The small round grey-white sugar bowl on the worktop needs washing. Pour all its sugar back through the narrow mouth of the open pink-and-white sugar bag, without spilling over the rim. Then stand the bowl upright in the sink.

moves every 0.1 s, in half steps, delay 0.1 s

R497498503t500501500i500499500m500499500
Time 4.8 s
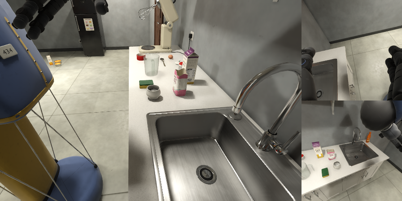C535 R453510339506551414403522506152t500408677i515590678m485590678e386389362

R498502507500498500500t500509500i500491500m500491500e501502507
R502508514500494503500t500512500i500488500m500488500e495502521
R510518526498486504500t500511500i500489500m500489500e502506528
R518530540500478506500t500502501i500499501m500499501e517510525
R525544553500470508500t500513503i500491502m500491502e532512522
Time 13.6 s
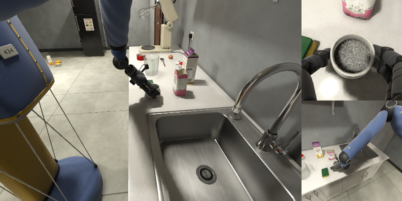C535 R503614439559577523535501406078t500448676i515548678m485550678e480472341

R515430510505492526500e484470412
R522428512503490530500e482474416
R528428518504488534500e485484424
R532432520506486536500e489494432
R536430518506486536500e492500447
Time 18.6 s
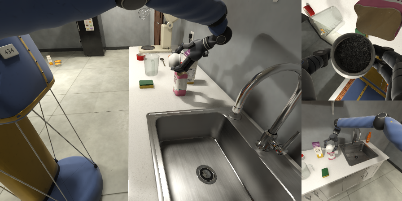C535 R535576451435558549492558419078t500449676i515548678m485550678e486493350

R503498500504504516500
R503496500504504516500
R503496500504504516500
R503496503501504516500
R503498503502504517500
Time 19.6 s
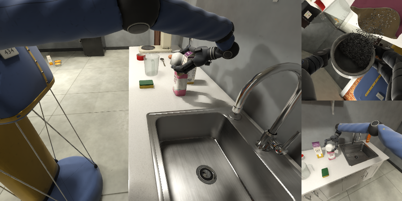C535 R538575452425535556469557424078t500449676i515548678m485550678e488506355

R503498500504504516500
R503498497505504517500
R503498500506504516500e504550502
R501498501505504514500
R503498500504506516500
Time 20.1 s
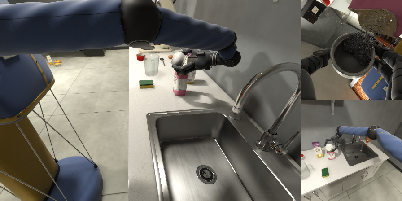C535 R540575451423522560459555427078t500449676i515548678m485550678e489515353

R501498501504506516500e500546506
R503498500505504514500
R504498499506504516500e500552503
R503498500505504517500
R501500499504504516500
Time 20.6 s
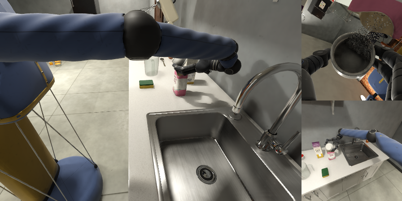C535 R542575451423509563449551431078t500449676i515548678m485550678e489525352

R503498500505506514500e499546501
R501498499506506516500
R503498497506504516500e497552500
R501498501505504517500
R500498500504504516500
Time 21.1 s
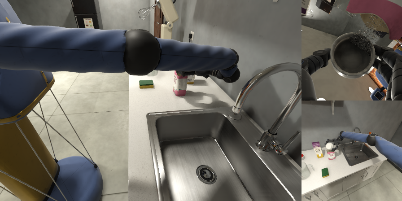C535 R543575450425495566440546435078t500449676i515548678m485550678e489534349

R501496499505504514500e496542504
R501496499508504514500
R503498497506506516500
R501498499504504513500e497536503
R499498499502502509500
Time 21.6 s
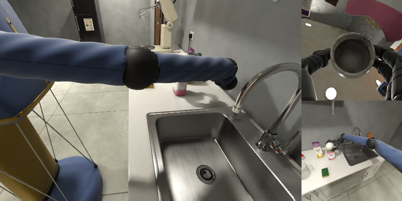C535 R545575450430482569431540440078t500449676i515548678m485550678e488543346

R496498501
hold
hold
hold
hold
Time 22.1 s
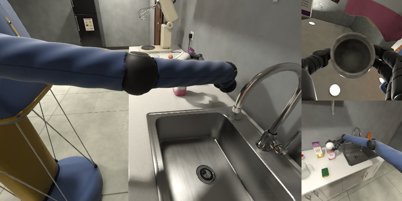C535 R545575450430480569430539440078t500449676i515548678m485550678e488544346

hold
hold
R494496503
hold
hold
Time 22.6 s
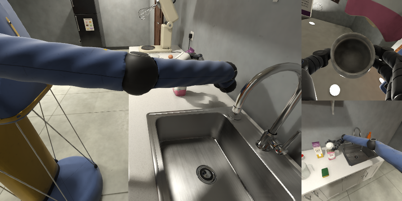C535 R545575450430480569430539440078t500449676i515548678m485550678e488544346

hold
R496490496497502494500e499498493
R496484490495504488500e503486470
R495476477489506480500e502466443
R494474467484506474500
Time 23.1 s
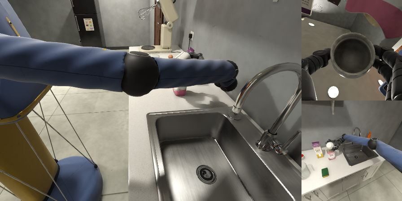C535 R545573448430485570431542441078t500449676i515548678m485550678e488540337

R495478459481508468500
R497484456480510467500
R500492453479510465500
R500500453479508465500
R502506455479508465500
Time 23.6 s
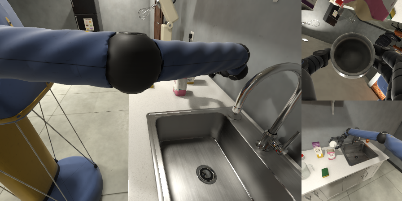C535 R545571437436517575440550438078t500449676i515548678m485550678e487521316

R503510456477508467500
R503512456477508467500
R503514456477508467500
R505516455477510467500
R506518456476508468500e486454470
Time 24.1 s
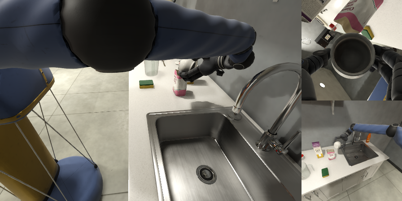C535 R547576425452548573451554432078t500449676i515548678m485550678e482504301

R507522458476508468500e485460475
R509524459476508468500e484460474
R507526458476508468500e483456475
R507526458474508469500
R509526456474508469500
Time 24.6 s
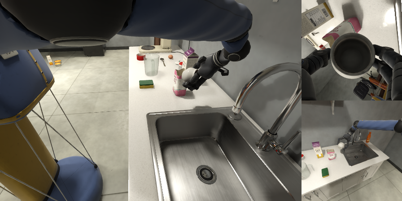C535 R550584412475573563461552424078t500449676i515548678m485550678e477493292

R510530458474506469500
R510532458474506469500
R513532458474506469500
R513536458474506469500
R514536457474506469500
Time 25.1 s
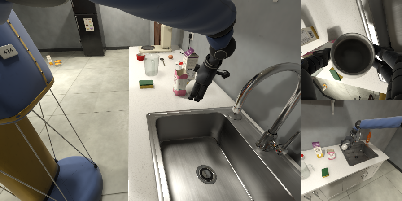C535 R555594400501589545470543415078t500449676i515548678m485550678e473484288

R514540457474504469500
R517542457474504469500
R519544458473504471500
R519548458471504469500e509512513
R519552455471502469500e514542503
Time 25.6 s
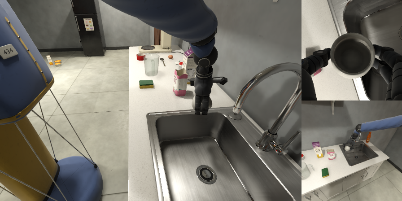C535 R561606387527593524477530407078t500449677i515548678m485550678e473482289

R523556454474500469500e516554499
R524560453474500469500e516566496
R524564456473498468500e518564505
R523572457473496471500e519564512
R527574461474496472500e517582503
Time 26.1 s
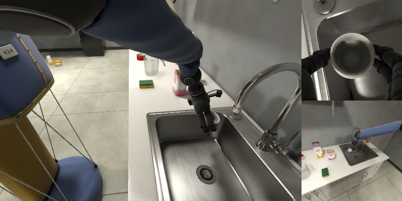C535 R568622374552586503484512402078t500449677i515548678m485550678e477496289

R526586463480496475500
R525594466484496480500e513596499
R524594475491498487500e509604495
R519594485
R514582492
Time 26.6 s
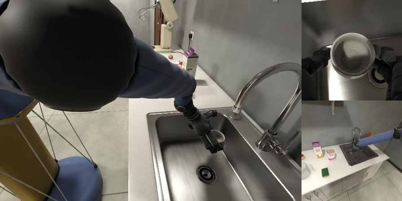C535 R576646365565576492488500401078t500449676i515548678m485550678e479519289

R510566502
R504546504
R500530503
R497516500
R497508503
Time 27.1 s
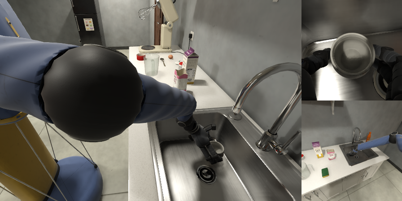C535 R578660364565575492488500401078t500449677i515548678m485550678e480527291

R497502503
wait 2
Rt500511499i500491499m500491499
Rt500499500i500499500m500499500
Rt500498500i500501500m500501500
Rt500498500i500503500m500503500
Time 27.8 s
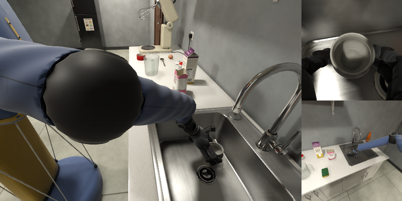C535 R578661364565575493489500401082t500446677i515549678m485552678e480527292

Rt500497500i500504500m500504500
R499498501t500493500i500510500m500508500
R499498501t500488500i500514500m500511500
Rt500491500i500511500
Rt500495500m500505500
hold
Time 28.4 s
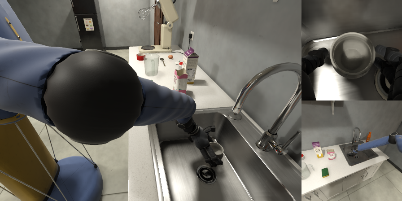C535 R578662364565575493488500401105t500435677i515563678m485563678e480527292

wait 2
R496490501
R493478501
R487458504
R480438505499500499500
R473418503
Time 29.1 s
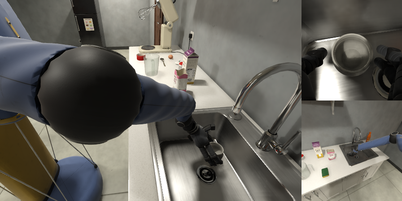C535 R576656364565575493489500401106t500435677i515563678m485563678e479523289

R469402504e489442480
R467392506
R464392506
R464394506
R466390507
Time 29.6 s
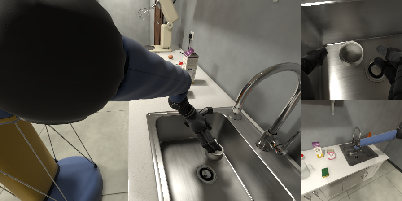C535 R568631365566575493489500401106t500435677i515563678m485563678e475507282

R466398504e485444487
R469408507e486448491
R476428506e489462494
R484450504e494476500
R490472504
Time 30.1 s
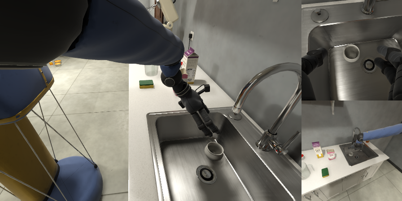C535 R560608366566575493489500401106t500435677i515563678m485563678e472495279

hold
R497496503
hold
hold
hold
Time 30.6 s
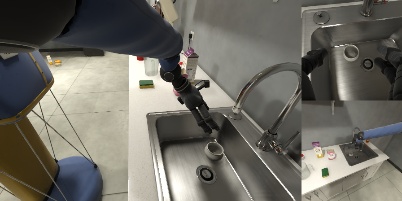C535 R560606366566575492488500401106t500435677i515563678m485563678e472493279

hold
hold
R499496501
hold
hold
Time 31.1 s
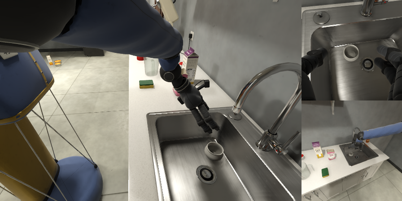C535 R560606366566575492488500401106t500435677i515563678m485563678e472493279

R497496503
done
